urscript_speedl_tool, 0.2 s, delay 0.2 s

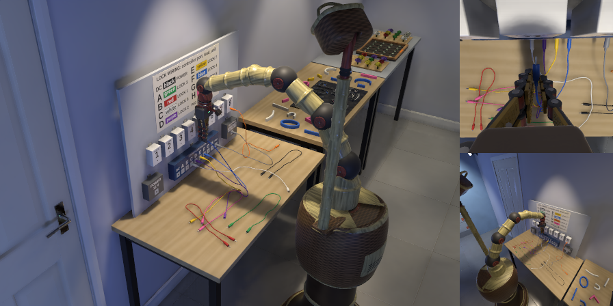R -115 1177 1996, -4 100 1, 51 1 86, 10. Base. Camera 1453, 1 54 84, 100 -1 0

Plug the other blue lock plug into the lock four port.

speedl(in_tool([-0.005, -0.001, -0.004, 0.00, 0.00, 0.00]), a=5)
rq_move(255)
set_base([0.000, 0.000, 0.00])
